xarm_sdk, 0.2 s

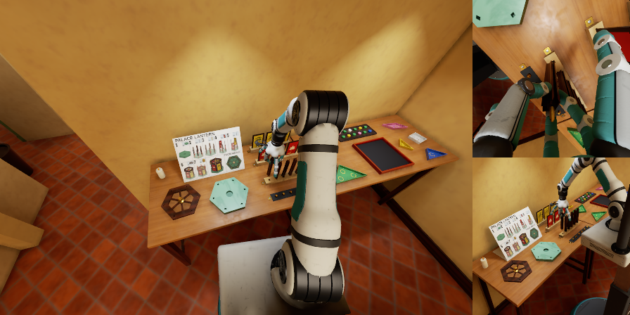R 611 -108 1044, 0 0 -100, 22 -98 0, 7, tips 0 -12 146, 91 -30 144, 7 9 146, -7 10 146, -91 -30 144. Base. Camera 20 175 1816, 64 -8 -76, -13 -99 0
arm.set_servo_cartesian([610.5, -107.8, 1044.1, 179.8, -0.2, 12.7])
arm.set_gripper_position(40)
arm.move_thumb(0.0, -11.6, 145.5)
arm.move_index(91.1, -29.5, 144.3)
arm.move_middle(7.0, 9.4, 146.2)
arm.move_ring(-7.0, 9.5, 146.1)
arm.move_little(-91.1, -29.5, 144.3)
base.move(0.0, 0.0, 0.0)

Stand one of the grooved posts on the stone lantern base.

arm.set_servo_cartesian([601.9, -71.0, 1056.4, 180.0, 0.3, 26.7])
arm.set_gripper_position(0)
arm.move_thumb(0.0, 9.4, 130.5)
arm.move_index(89.1, -29.0, 144.8)
arm.move_middle(-5.5, -8.0, 132.1)
arm.move_ring(5.1, -7.5, 133.0)
arm.move_little(-89.1, -29.0, 144.8)
base.move(-0.2, 0.2, 0.0)
